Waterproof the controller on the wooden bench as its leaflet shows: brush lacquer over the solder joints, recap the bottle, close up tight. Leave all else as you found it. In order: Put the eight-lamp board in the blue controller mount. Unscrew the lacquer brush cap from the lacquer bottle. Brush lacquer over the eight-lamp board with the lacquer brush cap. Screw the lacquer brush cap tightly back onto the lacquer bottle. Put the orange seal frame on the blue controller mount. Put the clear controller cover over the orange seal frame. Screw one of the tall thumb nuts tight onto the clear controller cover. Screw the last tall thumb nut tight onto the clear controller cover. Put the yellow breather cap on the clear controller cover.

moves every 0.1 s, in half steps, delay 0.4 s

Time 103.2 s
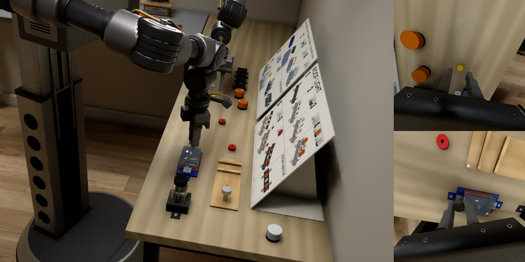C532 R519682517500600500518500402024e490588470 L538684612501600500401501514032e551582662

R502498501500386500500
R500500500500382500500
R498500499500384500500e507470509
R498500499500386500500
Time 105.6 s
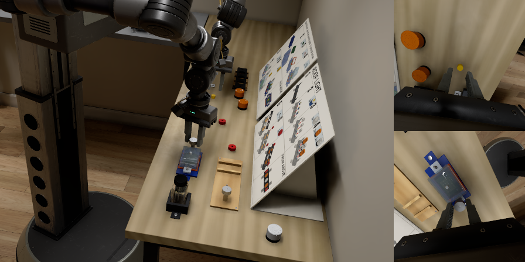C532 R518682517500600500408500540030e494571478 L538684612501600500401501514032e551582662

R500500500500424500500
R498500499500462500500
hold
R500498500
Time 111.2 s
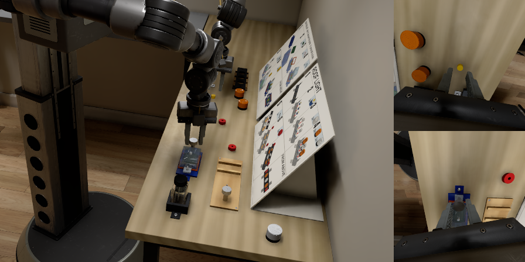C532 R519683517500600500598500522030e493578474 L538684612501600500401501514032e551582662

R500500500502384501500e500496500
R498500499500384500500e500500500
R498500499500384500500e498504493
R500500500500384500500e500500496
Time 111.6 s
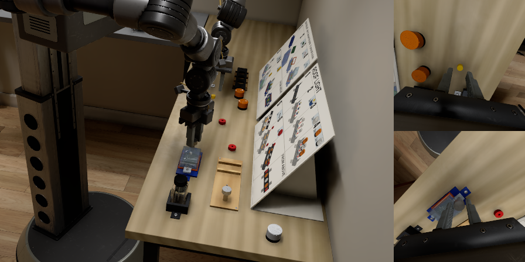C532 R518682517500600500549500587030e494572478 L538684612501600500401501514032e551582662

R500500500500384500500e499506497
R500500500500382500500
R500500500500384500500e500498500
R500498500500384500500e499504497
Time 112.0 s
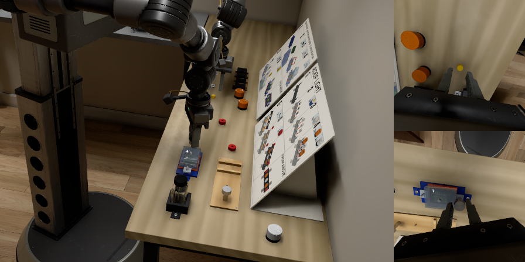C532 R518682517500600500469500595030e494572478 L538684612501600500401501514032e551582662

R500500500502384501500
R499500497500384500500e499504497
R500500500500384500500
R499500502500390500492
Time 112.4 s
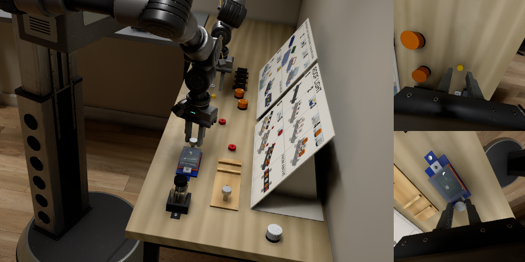C532 R519682517500600500408500540030e494571479 L538684612501600500401501514032e551582662

R500500500500422500500
R500498500500460500500
hold
hold
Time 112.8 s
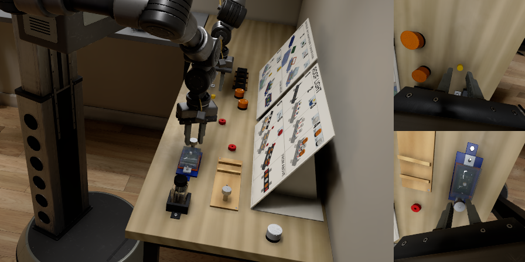C532 R519682517500600500408500460030e494572478 L538684612501600500401501514032e551582662

hold
hold
hold
hold
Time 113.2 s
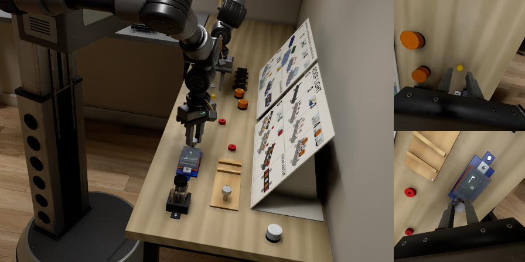C532 R518682517500600500422500437024e494569480 L538684612501600500401501514032e551582662

R500498500500546500500
R500500500500592500500
R500500500500616500500
R502500501501616498500
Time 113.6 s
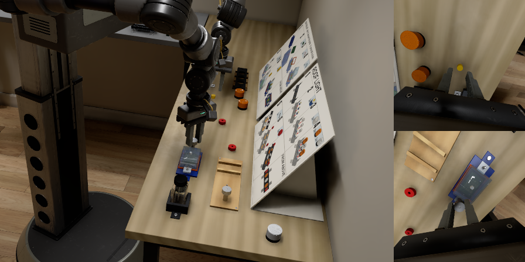C532 R518682517500600500422500437024e494569480 L538684612501600500401501514032e551582662

R502500501501618498500
R502500501500618500500
R502500501500618500500
R502500501500616500500
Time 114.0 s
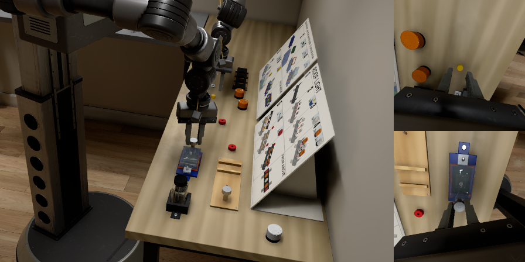C532 R518682517500600500400500494024e494573477 L538684612501600500401501514032e551582662

R502500501501616498500e492524486
R504500500501614498500
R504500500500616500500
R504500500500618500500
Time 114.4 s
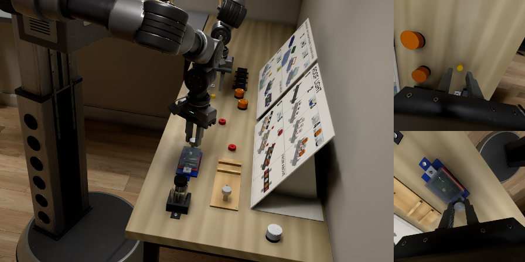C532 R518682517499600500429500571024e492580474 L538684612501600500401501514032e551582662

R504500500498616499500
R503500499499616497500e497506497
R503500499501616498500
R503500499500616500500e503492503
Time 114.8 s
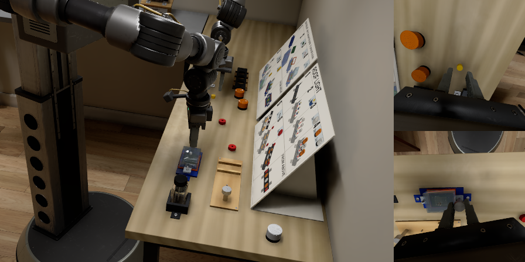C532 R518682517499600500504500600024e491585471 L538684612501600500401501514032e551582662

R503500499500618500500
R503500499498616499500e500496500
R503500499500616500500e500500500
R503500499500616500500e503494503
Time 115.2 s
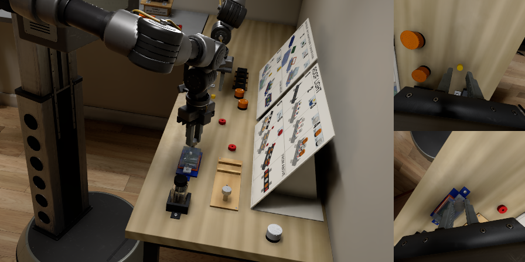C532 R518682518500600500577500564024e490589470 L538684612501600500401501514032e551582662

R501500498500616500500e499498497
R501500498498614499500e501502503
R501500498498616499500e501500503
R501500498500616500500e500500500
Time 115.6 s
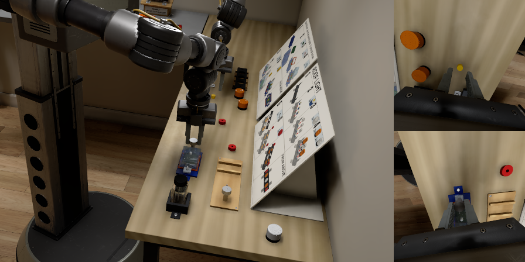C532 R518682518500600501599500485024e490588470 L538684612501600500401501514032e551582662

R501500498500618500500e499496497
R501500498500610500506
R501500498500576500500
R501500498500530500500
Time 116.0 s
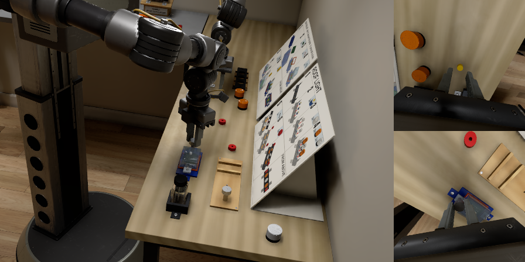C532 R518682517500600500556500417024e490588471 L538684612501600500401501514032e551582662

R500500500500468500500e502486501
R499500502500418500500
R499500502500394500500
R499500502500388500500e507472509
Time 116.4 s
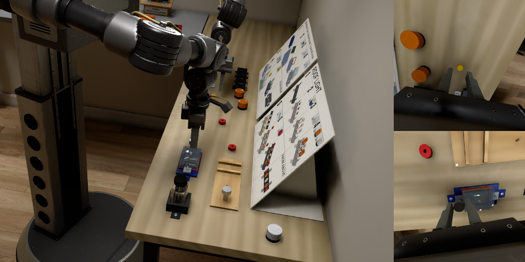C532 R519682517500600500495500400030e489590470 L538684612501600500401501514032e551582662

R498500499500388500500
R500498500500390500500
R498500499500388500500e510470514
R500498500500388500500
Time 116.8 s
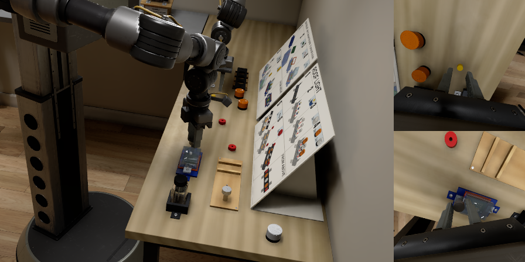C532 R519683517500600500550500413030e490587471 L538684612501600500401501514032e551582662

R500500500500388500500
R500500500500388500500
R499500497500390500500e508468514
R498498499500388500500
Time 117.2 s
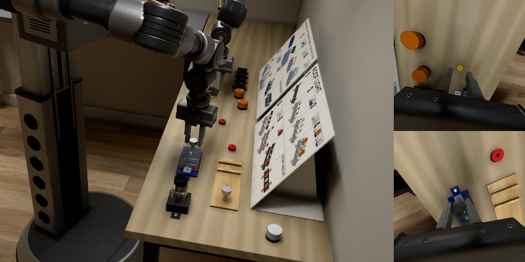C532 R519683517500600500597500475030e492581473 L538684612501600500401501514032e551582662

R500498500500388500500
R500500500500390500500e501492503
R500500500500390500500e499506497
R500500500500388500500
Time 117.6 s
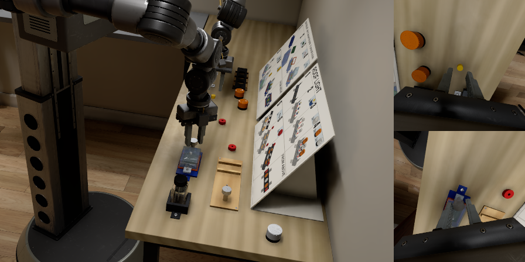C532 R519683517500600500585500552030e493575476 L538684612501600500401501514032e551582662

R501498498500390500500e500500500
R500500500500388500500
R497500501500388500500e498506493
R500500500500390500500
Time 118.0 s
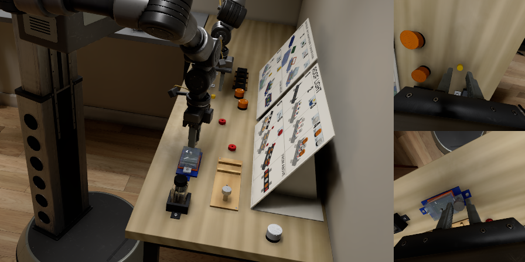C532 R518683518500600500522500598030e494572478 L538684612501600500401501514032e551582662

R500500500502390501500e499502497
R501500498500390500500e500498500
R498500499500388500500e499506497
R500498500500388500500
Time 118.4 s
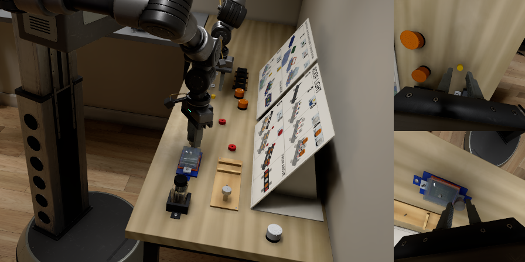C532 R518682517500600500445500584030e494572478 L538684612501600500401501514032e551582662

R500500500500388500500e500502500
R500500500500390500500
R498500499500390500500
R500498500500396500480
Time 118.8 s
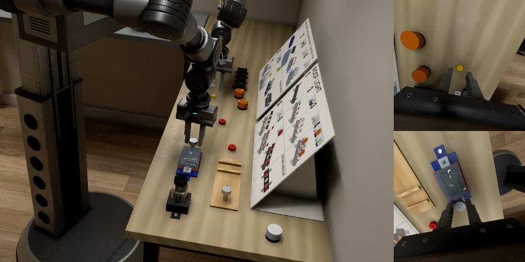C532 R519683517500600500404500529030e494572478 L538684612501600500401501514032e551582662

R500500500500428500500
R500500500500464500500
hold
R500500500
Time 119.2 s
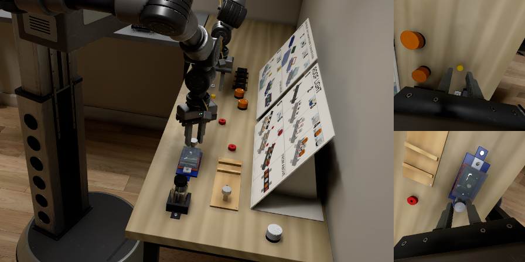C532 R518683517500600500418500443030e494570480 L538684612501600500401501514032e551582662

R500500500500500500500
hold
hold
hold
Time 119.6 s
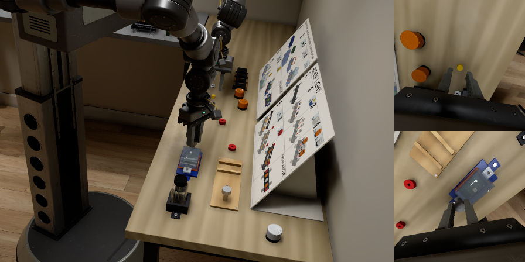C532 R518683517500600500434500425024e495568482 L538684612501600500401501514032e551582662

hold
hold
R500502500
hold
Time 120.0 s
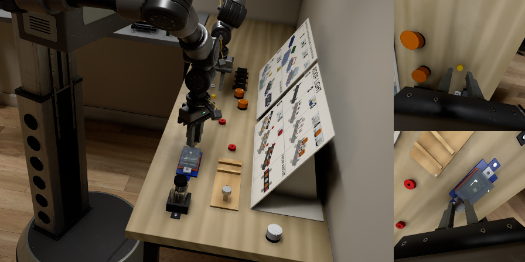C532 R518683517500600500434500425024e495568482 L538684612501600500401501514032e551582662

hold
R500502500500546500500
R500502500500592500500
R500502500500614500500
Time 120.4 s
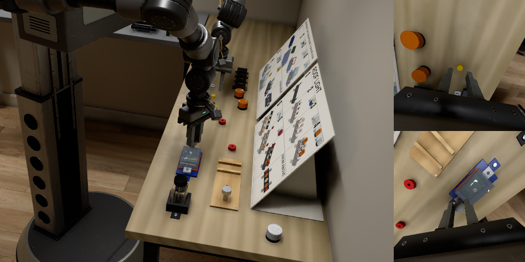C532 R518683517500600500434500425024e495568482 L538684612501600500401501514032e551582662

R500502500500616500500
R502502501500620500500
R502502501500618500500e494528483 Le500500500
R502502501501618498500
